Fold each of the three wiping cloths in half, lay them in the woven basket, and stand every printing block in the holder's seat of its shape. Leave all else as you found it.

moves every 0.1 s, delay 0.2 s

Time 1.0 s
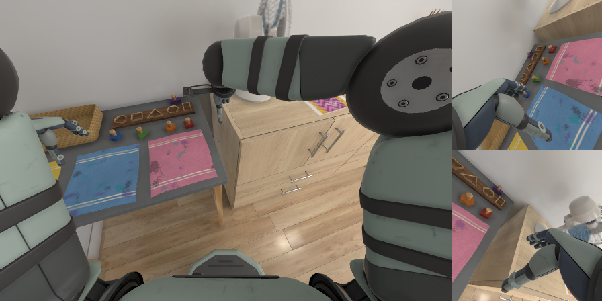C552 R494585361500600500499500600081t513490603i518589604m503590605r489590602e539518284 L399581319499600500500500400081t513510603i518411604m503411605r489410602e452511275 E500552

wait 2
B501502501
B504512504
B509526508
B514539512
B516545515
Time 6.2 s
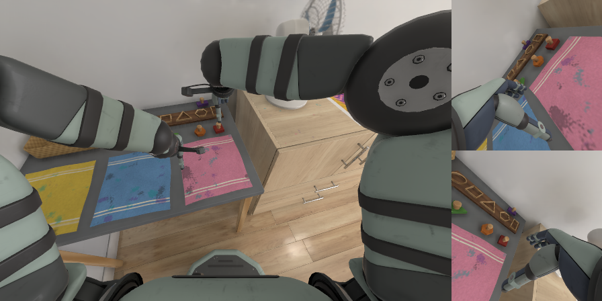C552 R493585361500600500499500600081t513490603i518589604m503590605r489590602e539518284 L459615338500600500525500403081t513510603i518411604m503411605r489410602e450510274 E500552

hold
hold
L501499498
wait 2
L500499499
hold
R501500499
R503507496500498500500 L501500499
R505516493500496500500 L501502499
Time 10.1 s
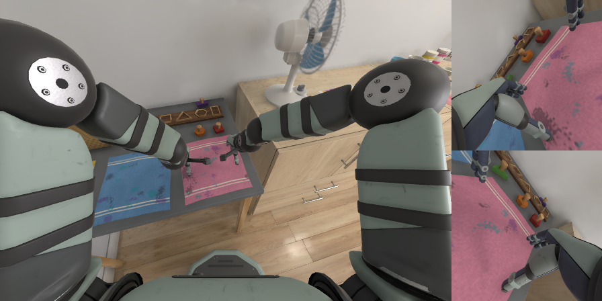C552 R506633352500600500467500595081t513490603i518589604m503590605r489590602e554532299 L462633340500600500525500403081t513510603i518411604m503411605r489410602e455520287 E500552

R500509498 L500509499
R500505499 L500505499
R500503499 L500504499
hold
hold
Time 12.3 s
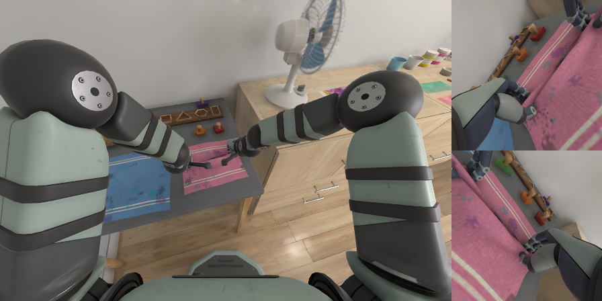C552 R506638353499600501465498594006t514537600i517556604m503556604r490571602e554537302 L462637342500600502522502402021t514469602i517438605m504432605r490428602e456525292 E500552

R501503498t499490502m500502501 L500504497498501499500i501498500m500504500r500501500
R501503498499499499500t499485502i501509501m500507501r500503500 Lt499513501i500495500m500501500r500497500
Rt499488502i501506501m500503501r499500500 Lt499511501i500497500m500504500r500501500
Rt499484501i501508501m500506501r500503500 Lt499510501
R501504497i500504500m500503500r500499500 L500504496499501500500t499505501i500501500m500502500
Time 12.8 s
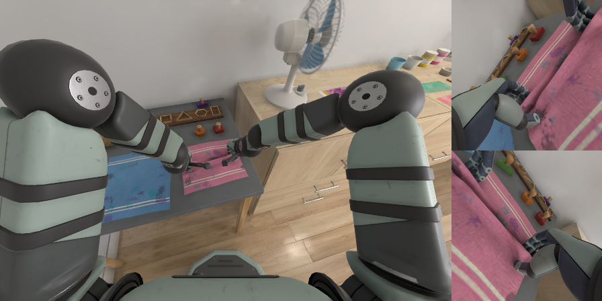C552 R506638353500600501464499593027t513522604i517562605m503562605r490563602e554537302 L462637342501600502521502402037t513483604i518435605m504433605r490434602e456525292 E500552

R501504497499499500500t499485500i500503500 Lt500502500i500501500r500503500
Rt500494501i500499500m500499500r500498500 Lt500490499i500506500m500503500r500504500
Rt500503500i500497500m500499500r500496500 L500504496499501500500t501479495i499513498m500507499
Rt501516497i499490498m500495499 Lt502471490i499517496m500510498
R501504497500499499500t502527492i499484497m500492498 Lt502474491i499515497m500512498r500503500
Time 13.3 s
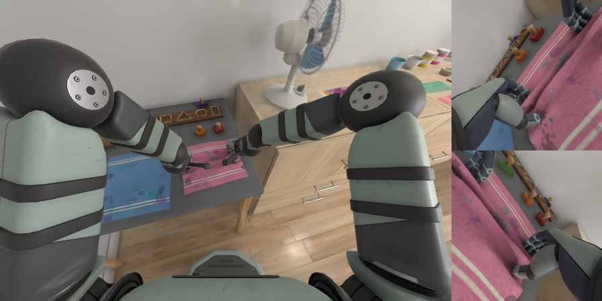C552 R506638353499600501463499593038t513516604i518566606m503565605r489563602e555537302 L462637342501600502520501402037t513483604i518434605m504433605r490436602e455525292 E500552

R501504498t503531489i499482496m500491498 Li500511498m500513498r500505500
R500503499500499500500t503526490i500485496m500492498r500497500e504505503 Li500509498m500511499r500506500
Rt502512495i500487496m500493499r500495500 L500503497499501500500t501491497i500511497m500508499r500506500
Ri500487496m500494499r500494500 Lt501490496i500512497m500507499r500506500
Rt500507497i500486496m500494499r500495500 L500503497
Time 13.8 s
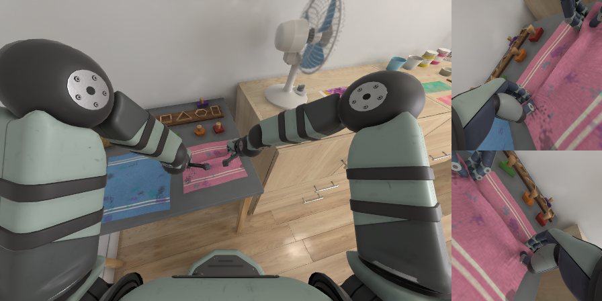C552 R506638353500600501462499592000t515543597i517555604m503557603r489560602e555537302 L462638341501600502519502402000t515459598i517447603m503445603r490442602e455525292 E500552

Rt500508497m500494499r500496500 Lt501488494i500514495m500507498r500504500
R501503498499499500500t500509496i499485495m500494498r500497500 L500503497498501500500r500503500
Rt500510496m500493498r500497500
R501503498499499499500t500510495i499484495 L501504498499501500500t500489495i500513496r500502500
Rr500498500 Lt500491496m501506499
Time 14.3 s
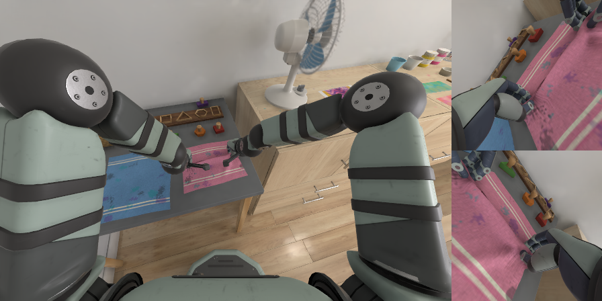C552 R506638353499600501461498592000t515543598i518554604m503553604r489552602e556537303 L462637341501600502518502402000t515458599i517447604m503447604r490449602e455525292 E500552

Lt500492497i500511497m501505499
Rt501509496i500485495m501494498r500498500 Lt499495498i499510497r500501500
Rt500506498i500487496 L501504497t499498500i499508498m500503499r500501500
Rt500503500i501489497m501496499 Lt498501501i500506498
R502502498t499501501 L500503497m500502500r500501500
R501501498t499500501i500491498r500499500 L500501497
R501501498 Li500505499m500502500
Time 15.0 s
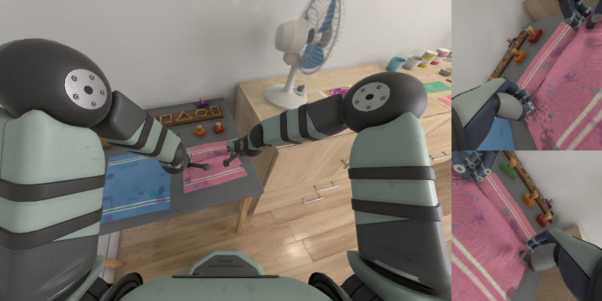C552 R506638353499600501460499592000t515542599i517553605m504552605r490548602e556537303 L462637342500600502517502402000t515460601i517448605m503448604r490452602e454525293 E500552

hold
Rt499500500r500499500
R501500498 L501500497r500501500
R501493498 L501493497m500503499
R500484498 L501485498
R499477497i500494498 L501478499
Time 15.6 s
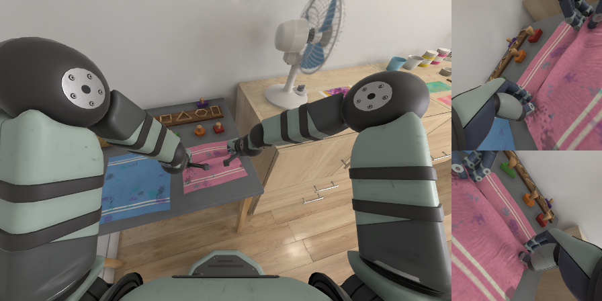C552 R506638352500600501461499592000t515540600i517552606m504551605r490547602e556537302 L463637341501600501517501402000t515461601i518450605m503449605r490452602e454525292 E500552

R499476498t499502500 L500476498t499497499
R499480499 L501479499
R499485499 L501485500
Rr500499500 L500493500i499504498
R500498499 L500498499
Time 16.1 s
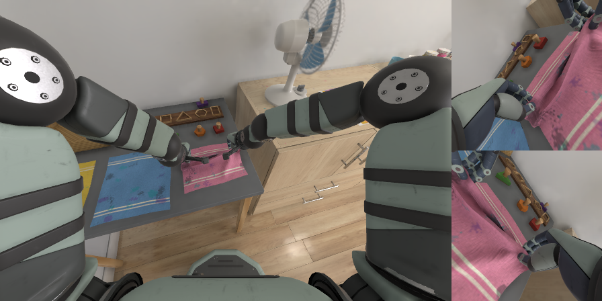C552 R506627352500600500461500592000t514538602i517550605m504550604r490547602e557530298 L463627341501600501517501402000t514462602i518450605m503450604r490453602e452517284 E500552

Rm500498500
R500499499
Rt499504499
Ri500494498
hold
Rm500498499r500499500
R500498500 L500498500
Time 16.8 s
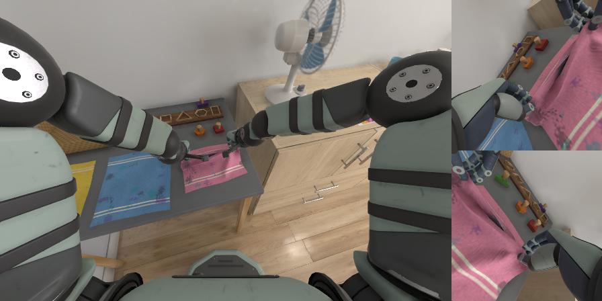C552 R506625352500600500461500592000t514538602i517550605m504550605r490546602e557529297 L463625341501600501517501402000t514462602i517450604m503450604r490453602e452516283 E500552

R499490502 L499490502
R499479505 L498479505
R498468508501500501500 L497468508501500501500
R496460510 L497461510
R496457511501500500500 L497457511
R496456512501500500500 L496455513501500501500
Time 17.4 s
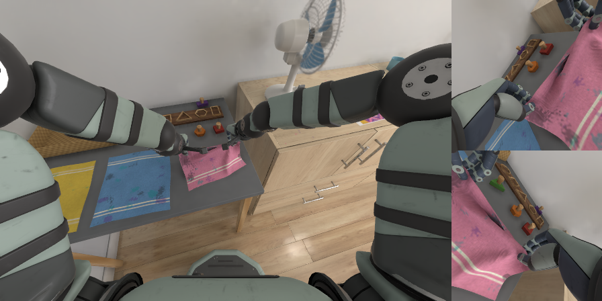C552 R505617354500600501460499592000t514538603i517550605m504549605r490545602e558525293 L462616343500600501517501402000t514462602i517450604m503450604r490453602e450512277 E500552

R496458511501500501500 L496458512
R497462510 L497463510
R498471508501500500500 L498471508501499500500
R499482504 L499482505
R500491502 L500491502
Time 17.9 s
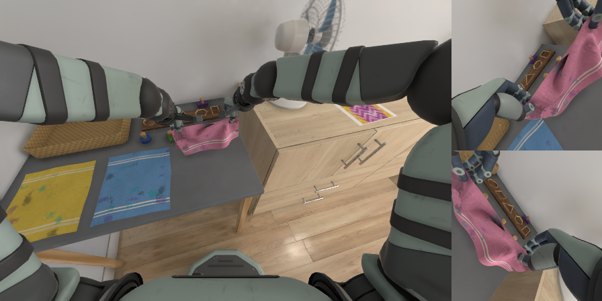C552 R503594361499600502461497592000t514538603i517550605m504549605r490545602e557519287 L460594350499600502517502402000t514462602i517450604m503450604r490453602e447507267 E500552

R500497500
L500499499
hold
hold
hold
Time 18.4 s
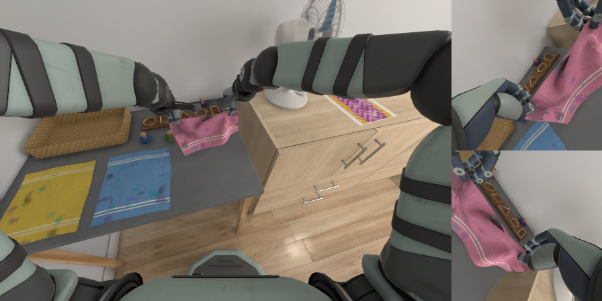C552 R502589363499600503461497592000t514538603i517550605m504549605r490545602e556518286 L460589352499600503518503402000t514462602i517450604m503450604r490453602e447506265 E500552

hold
B501501501
B503507507
B507518517
B511529527
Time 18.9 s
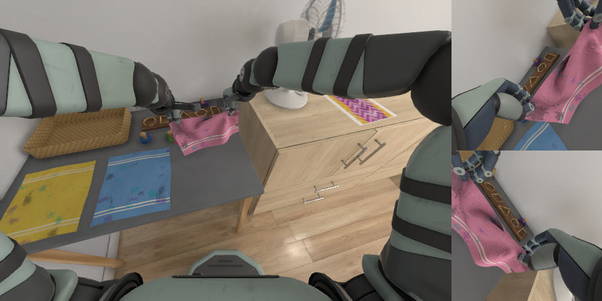C552 R502589363499600503461497592000t514538603i517550605m504549605r490545602e556518286 L460589352499600503518503402000t514462602i517450604m503450604r490453602e446506265 E500552

B515539536
B519547544
B521553549
B521557553
B521559555
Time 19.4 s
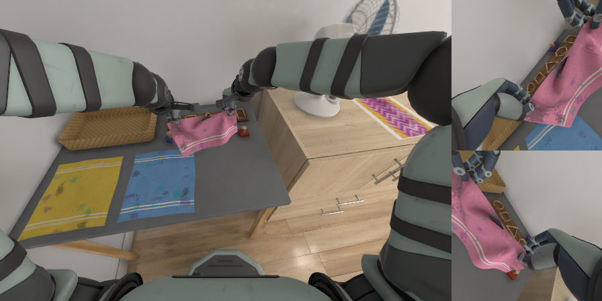C552 R502589363499600503460497592000t514538603i517550605m504549605r490545602e555518286 L459589352499600503518503402000t514462602i517450604m503450604r490453602e446506265 E500552

B522559555
B521556552
B519551548
B517544542
B515537535
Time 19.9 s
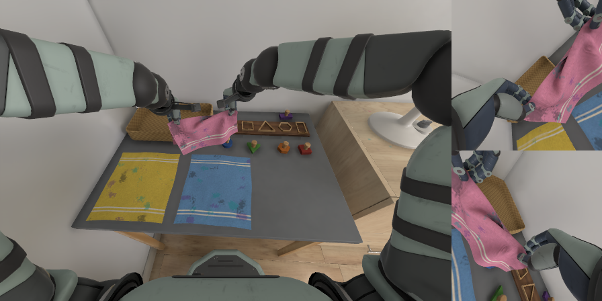C552 R503589363499600503461497592000t514537603i517550605m504549605r490545602e557518285 L460589351499600503518503402000t514462602i517450604m503450604r490453602e447506264 E500552

B511527525
B506516515
Rt500505498
hold
hold
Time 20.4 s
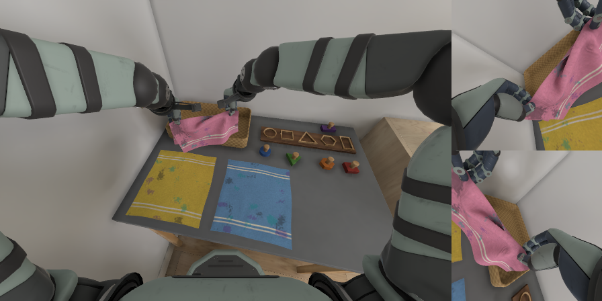C552 R503589362499600503461497592000t514537603i517550605m504549605r490545602e558518285 L460589351500600503518503402000t514462602i517450604m503450604r490453602e449506264 E500552

hold
hold
hold
hold
hold
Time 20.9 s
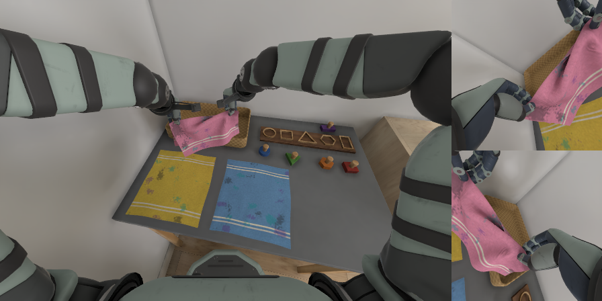C552 R502589363499600503461497592000t514538603i517550605m504549605r490545602e556518286 L460589352499600503518503402000t514462602i517450604m503450604r490453602e446506265 E500552

hold
hold
hold
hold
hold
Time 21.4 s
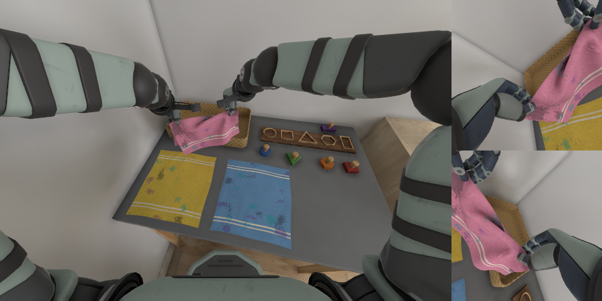C552 R502589363499600503461497592000t514538603i517550605m504549605r490545602e556518286 L460589352499600503518503402000t514462602i517450604m503450604r490453602e446506265 E500552

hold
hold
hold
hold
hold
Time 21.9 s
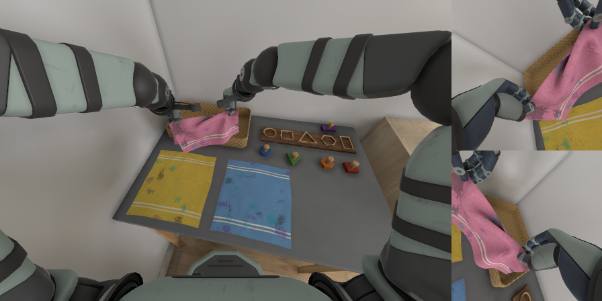C552 R502589363499600503461497592000t514538603i517550605m504549605r490545602e556518286 L460589352499600503518503402000t514462602i517450604m503450604r490453602e447506265 E500552

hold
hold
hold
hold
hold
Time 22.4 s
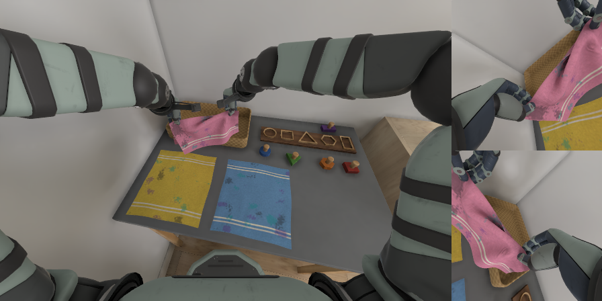C552 R502589363499600503461497592000t514538603i517550605m504549605r490545602e556518286 L460589352499600503518503402000t514462602i517450604m503450604r490453602e447506265 E500552

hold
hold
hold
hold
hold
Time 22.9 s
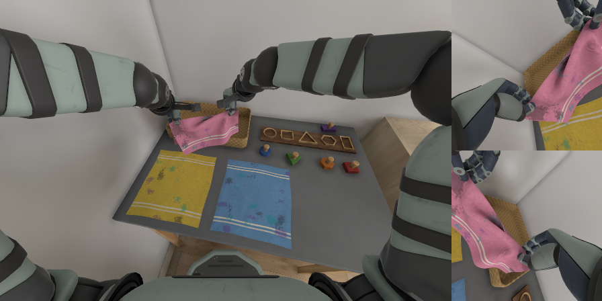C552 R502589363499600503461497592000t514538603i517550605m504549605r490545602e556518286 L460589352499600503518503402000t514462602i517450604m503450604r490453602e447506265 E500552

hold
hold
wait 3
R501499505502504500500 L501499511502504500500
R503499513503508501500 L503499524503508500500
R504500521504512501500 L503500536504512499500
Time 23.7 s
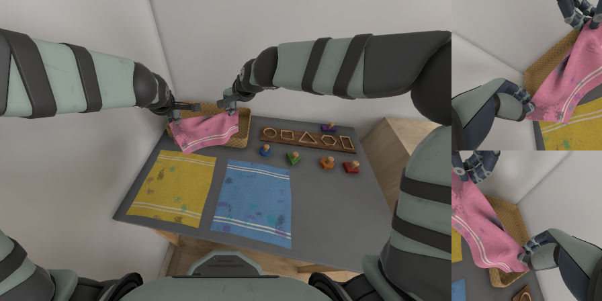C552 R502589363499600503461496592000t514538603i517550605m504549605r490545602e556518286 L460589352499600503517503402000t514462602i517450604m503450604r490453602e447506265 E500552

R505501525505514501500 L505500545506515499500
R505500526506516501500 L505500549506516499500
R506499526507516501500 L504499548506516499500
R506501528507514501500 L505501548507515499500
R506504530507512501500 L506504547508512499500
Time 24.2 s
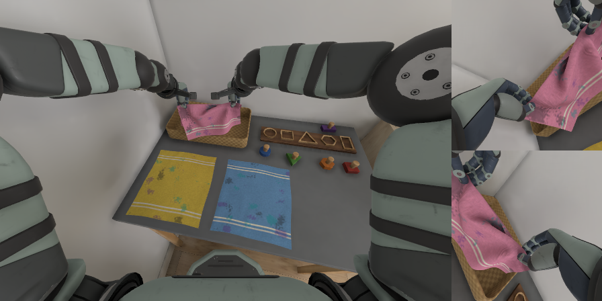C552 R505589376499599513486487598000t514538602i517550605m504549605r490545602e549521289 L462589376502599512492512401000t514462602i517450604m503450604r490453602e443514279 E500552

R507509534508509500500 L507508546508509498500
R508512537508506500500 L507511545509506498500
R508515539509503500500 L507515542509502498500
R508517539509501500500 L508517540509500497500
R508518536508500500500 L507516537508500497500
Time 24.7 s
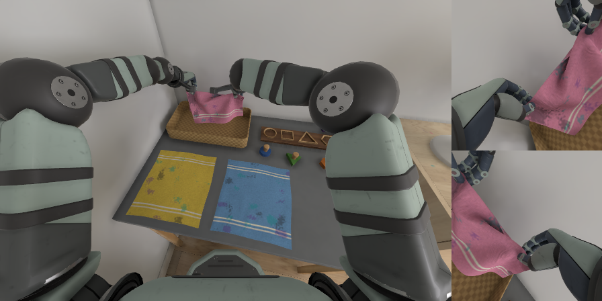C552 R508594396501596527504473596000t514538602i517550605m504549605r490545602e540532297 L465594402507596525474526407000t514462602i517450604m503450604r490453602e442531297 E500552

R507517533508500499500 L506516534508500498500
R504521520 L504521520
R501527501500500500500 L501527501501500500500
R499529486498500501500 L498527487498500501500
R498527479496500501500 L497526478496499501500
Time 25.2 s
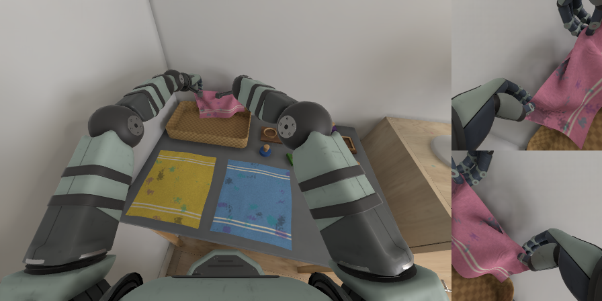C552 R511606412502593537504463593000t514538602i517550605m504549605r490545602e535552306 L467606419510593536475537411000t514462602i517450604m503450604r490453602e446557308 E500552

R497525477495500500500 L497525476495499501500
R497525477494500500500 L496525476494500502500
R497523477494500500500 L496522477494500502500
R497522476494500500500 L497521476494500502500
R497520476494500501500 L497519476494500502500
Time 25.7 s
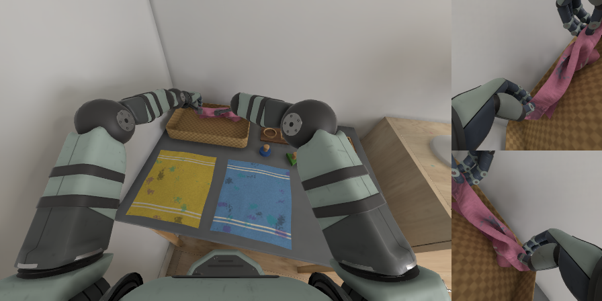C552 R509621402501596529504471596000t514538602i517550605m504549605r490545602e537552307 L465621408507596527475528408000t514462602i517450604m503450604r490453602e444553308 E500552

R497518477494500501500 L497518477494500501500
R497516479494500500500 L497516479495500501500
R497514481495500500500 L497514481496500502500
R498509487497500500500t500503499i500495499r500501500 L498509487497500501500t500499500i500504500
R500503494t499496500i500498499m500501500r500504500 L500503494t499505501i501501500m500499500r500497500
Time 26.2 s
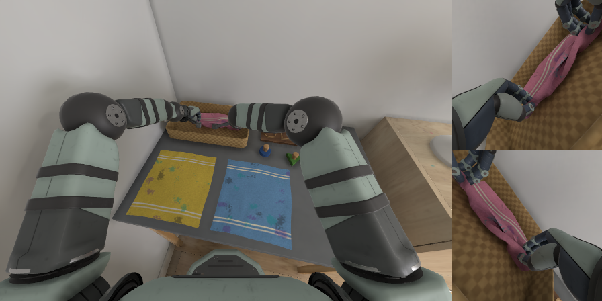C552 R507632390501598518504482598000t514538602i517550605m504549605r490545602e538550306 L464631396505598517474518405000t514462602i517450604m503450604r490453602e442548306 E500552

Rt499490502i500502500m500503501r500507500 Lt499511503i501498501m500498501r500494500
Rt499489502i500503500m500504501r500507500 Lt499512503i501496501m500497501r500494500
Rt499491502r500505500 L501499499i500496501
Li500498500
hold
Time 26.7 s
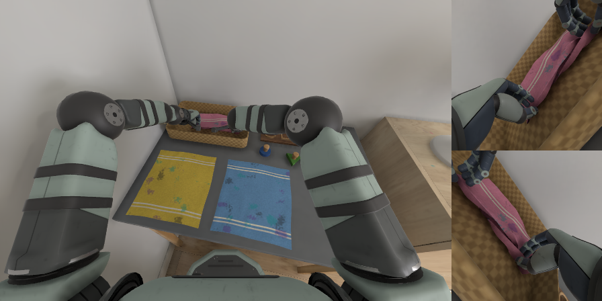C552 R507633387501599516504484599011t513529604i517552605m504552605r490552602e538550306 L463633394504599515474516405012t513472604i518448605m503448605r490448602e442548306 E500552

hold
hold
R500496492 L499495492
R499491486e506492498 L498491486
R498485485e506488496 L498485484
R499480486i500501501m500501500r500501500 L499480486m500499500r500499500
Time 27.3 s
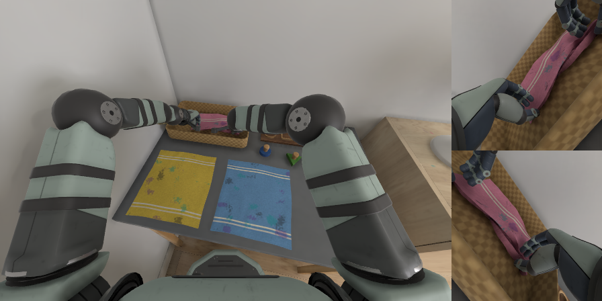C552 R507633385501599516504484599015t513525605i517553605m504553606r490553602e538548305 L463632392504599515474516405015t513475605i518447605m503447605r490447602e441546305 E500552

R499473490t500496500i500505501m500504500r500505500 L499474490t500504499i500496500m500496500r500495500
R499468494t500492500i500508500m500508500r500508500 L499469494t500507499i500493500m500492500r500492500
R499466492499500501500t500489500i500510500m500510500r500510500 L499466493499501501500t500510500i500490500m500490500r500490500
R499469486498501501500t500488500i500511500m500511500r500511500 L499468488t500512500i500489500m500489500r500489500
R496480473497504501500t500488500i500511500m500511500r500511500 L497479478497501502500t500512500i500488500m500489500r500489500
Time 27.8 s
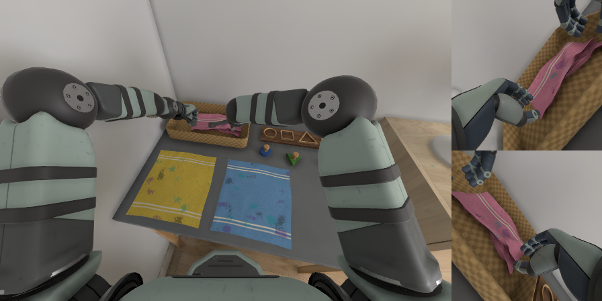C552 R506619380501599516504484599025t512521605i517558606m504559606r489559602e541538302 L462619387504599515474516405024t512479604i518442605m503442605r490441602e440535300 E500552

R494493461496506501500t500488500i500512500m500511500r500512500 L495493469495501502500t500512500i500488500m500488500r500488500
R492502455494506501500t500488500i500512500m500512500r500512500 L493502465495501502500t500512500i500488500m500488500r500488500
R492506453494506502500t500488500i500512500m500512500r500512500 L492506464495501503500t500512500i500489500m500488500r500489500e492488487
R493508455494507502500t500488499i500511499m500512499r500511500 L494508465495501503500t500512500i500489500m500489500r500489500
R494507459495506502500t500489498i500510498m500511499r500509500 L495507467495501503500t500512499i500490500m500489500r500489500
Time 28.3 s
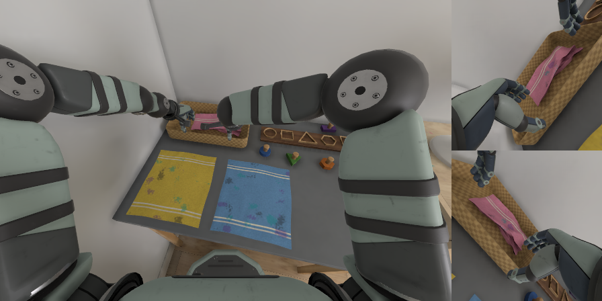C552 R503613362499600508513492599060t512503605i517576606m504576606r489577602e541528295 L459613373501600508472508404060t512496605i518424605m503424606r490424603e438524291 E500552

R495505469496504501500t500492498i500507498m500508499r500507500 L496505475496501502500i500492499m500491500r500491500
R497504479497503500500m500505500r500505500 L498503483497501501500t500505499
R499502489i500502500 L499502492
hold
hold
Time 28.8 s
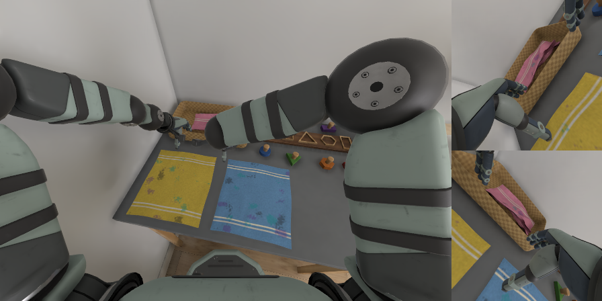C552 R500617345498600501521499598081t512490603i518588604m504589605r489589603e539524291 L457616359498600501470500405081t512510603i518411604m503410606r489410603e436519285 E500552

hold
B499500501
B491501511
B478503529
B466505544
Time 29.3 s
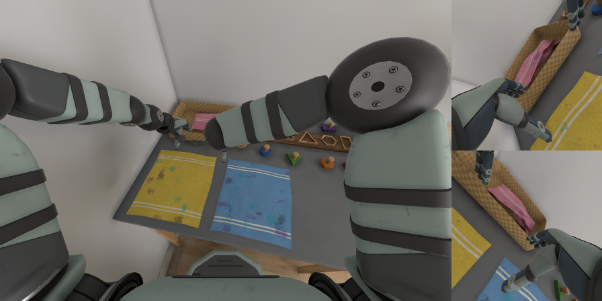C552 R500617344498600501522500598081t512489603i518589604m504590605r489590603e539524290 L457616359498600501470500405081t512511603i518411604m503410606r490410603e435519285 E500552

R498496493501500500500 B461506550
B464505545
R501501501 B475504531
B490502513
L504503505
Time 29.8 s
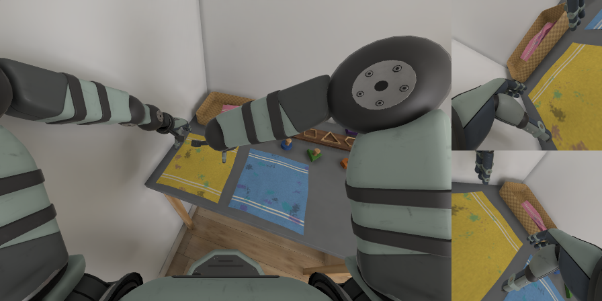C551 R500616345498600502521499598081t512489603i518589604m504590605r489590603e542524294 L457615360498600502470501405081t512511603i518411604m503410606r490410603e438519289 E500552

hold
hold
hold
hold
hold
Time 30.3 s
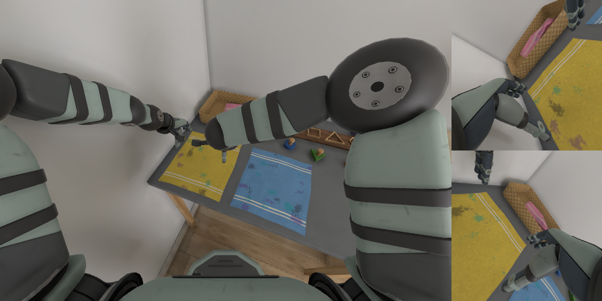C552 R500617344498600501522500598081t512489603i518589604m504590605r489590603e539524290 L457616359498600501470500405081t512511603i518411604m503410606r490410603e435519284 E500552

hold
hold
hold
R500509497 L500508498
R499520496500501500500 L500519498
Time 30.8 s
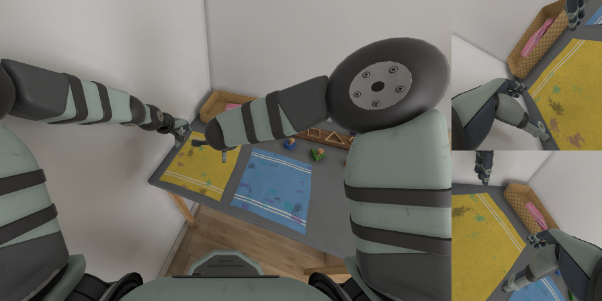C552 R500617345498600501522500598081t512489603i518589604m504590605r489590603e539524290 L457616359498600501470500405081t512511603i518411604m503410606r490410603e435519285 E500552

R499532495 L501531500500501500500
R499537495500501500500 L501537501
R499534496 L500534499
R500526497 L500526498
R501518498 L501517498
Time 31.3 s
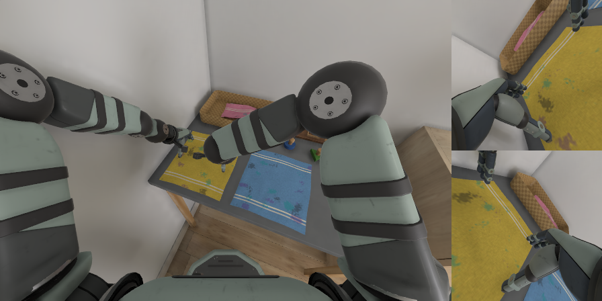C552 R499631343498600501523500597081t512489603i518589604m504590605r489590603e534531295 L457631359498600501469500405081t512511603i518411604m503410606r490410603e435526292 E500552

R501511499 L502510499
R501505499 L501505499
hold
hold
Lm501500500
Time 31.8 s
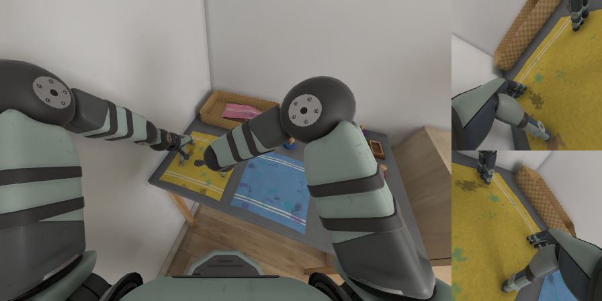C552 R499638343498600502523499597081t512489603i518589604m504590605r489590603e531537299 L457638359498600502469501405081t512511603i518411604m503410605r490410603e435532297 E500552

Rt501503501i500498501m500497501r500498500 Lt500498501i500502501m501503500r500502500
L501502499
Rt500505502m500496501 Lt500497501i500504501
Rt500506502m500498501r500497500 L501502499499501500500t500499500i500501500m500501500r500504500
Rt500514503i500495501m500496501r500494500 Lt501487503i500506502m500504501r500505500
Rt501525503i500489502m500492501 Lt501474504i499511502m500508501
R501503499499499500500t501536502i500483503m500488501 Lt501463502i499518502m500513501r500505499
Rt502536500i500484502m500488501 L501502498499501501500
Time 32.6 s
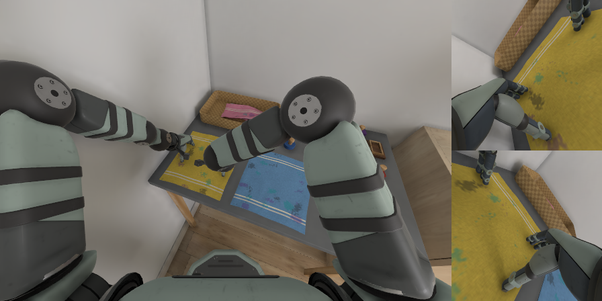C552 R499638343498600502523499597081t512491604i517586605m503590605r489585603e531537299 L457638360498600502469502405081t512508604i518416606m503412605r490415603e435532297 E500552

Rt502533498i500487502m500490501r500498500 Lt502471499i500513500m500508500r500504500
Rt502528496i500490500m500494500 L501504502500501500500t502477496i500510499m500505499r500503500
R502505502500499500500i500491499m500496500r500497500 L501505502m500504500r500504500
Rt503528489i500480494m500484497r500495500 Lt503480494i500509498m500508499r500504500
Rt501513494i500487496m500486498r500494500 Lt503482493i500509497m500509499r500505500
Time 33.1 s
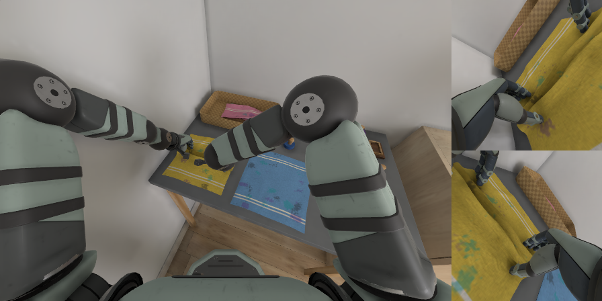C551 R499638343498600501522500598046t512515606i517571608m504576606r489581603e532537300 L457637360497600501467500406043t512485607i517433607m503425606r490421602e435532298 E500552

Rt500498499i500492497m500493499 L500504498500501500500t501497497i500503498m500505499r500503500
R500504495499499499500t498485505i500497500m500498501r500490500 Lt499509501i501500499m500505500r500509500
Rt498476505i500503500m500503501 Lt498520504i501495501m500500501
R500503495499499500500t499483504i500500501m500499501r500490500 Lt499515503i501498501m500502501r500509500
Rt500485502i500502500m500502501r500498500 L500502498498501500500t499513502i500495501m500497501r500501500
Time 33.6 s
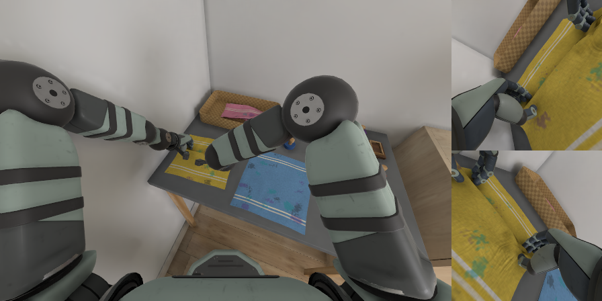C552 R499638343498600502521498598019t514533601i518563605m504564604r489573603e531537298 L457638360498600502466502406021t514470601i517439605m503434604r490427602e435532297 E500552

R500504497498499500500i499500500m500499501r500498500 L500503498t500509501i500497500m500501500r500502500
Rt499483501i500503500m500503501r500503500 Lt500512501i501493500m500497500r500497500
Rt499485501i499500500m500500501r500499500 Lt500509500i501496500m501500500r500501500
R500504496499499500500t499484501i501500500m500501501r500500499 L500503497500501500500t500511500i501496500m500499500
Rt499492501i500498500m500499500r500498500 Lt500505500i500501500m500501500
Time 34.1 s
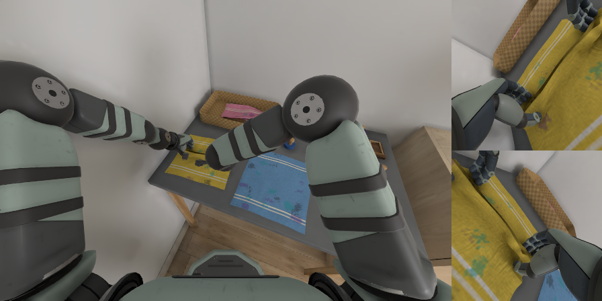C552 R499638344498600502520498598032t513521604i517565605m504565605r489566603e532537299 L457638360498600502466501406034t513482604i517436605m503435605r490434602e435532297 E500552

R500504496499499500500t500500501r500496500 Lt500498500i500502500r500504500
Rt500509499i500494499m500497499r500494500 L500503497499501501500t501487498i499508499m500504499r500505500
R500504496499499500500t501519495i500489498m500493498 Lt502477494i499514497m500507498
Rt502529490i500483496m500489497r500496500 Lt503471491i499518497m500509498
R501504500500499500500t503527490i499486496m500490498r500497500 Lt502478491i500517496m500508498r500503500
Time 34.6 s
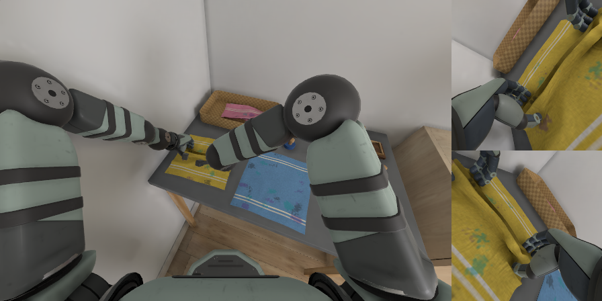C552 R499638343498600502519499598033t513519604i518564605m503565605r490563602e532536299 L457638360498600502464501407036t513482604i518434605m503435605r490437602e435532297 E500552

Rt502517493i499487497m500491499r500495500 L499502498499501500500t501486495i500514497m500508499r500505500
R500502496499499500500t501508497m500493499r500495500 Li500512497m500507499r500507500
Ri500489497r500495500
R500503496499499500500t501508497i500487496m500493499r500495500 Lt500494497i500513496m500505499r500505500
Rt501509496i500486496r500496500 Lt500492497i500514496m500505499r500504500
